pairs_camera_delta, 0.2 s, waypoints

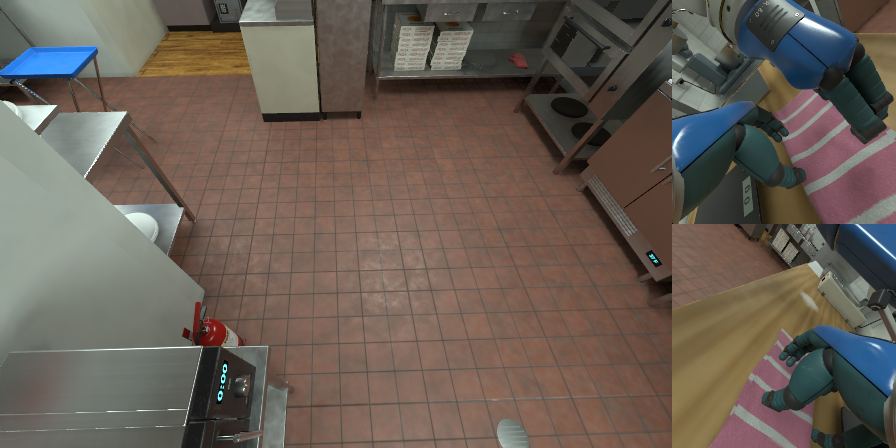R 2113 928 303, 0 56 83, -2 -83 56, 56, tips 15 12 124, 21 82 126, 4 82 126. L 2212 926 304, 0 57 82, -2 -82 57, 56, tips 15 -11 124, 21 -82 125, 4 -82 125. Base. Camera 838, -1 -56 -83

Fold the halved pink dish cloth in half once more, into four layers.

R: position x=+0 y=+13 z=+20 rotation rx=+0.0 ry=+0.1 rz=+0.0 grip=+1 thumb thumb_x=+0 thumb_y=+0 thumb_z=+0 index index_x=+0 index_y=+0 index_z=+0 middle middle_x=+0 middle_y=+0 middle_z=+0 | L: position x=+1 y=+13 z=+20 rotation rx=+0.0 ry=+0.1 rz=-0.1 grip=-1 thumb thumb_x=+0 thumb_y=+0 thumb_z=+0 index index_x=+0 index_y=+0 index_z=+0 middle middle_x=+0 middle_y=+0 middle_z=+0 | base forward=+0 left=+0 turn_left=+0.0
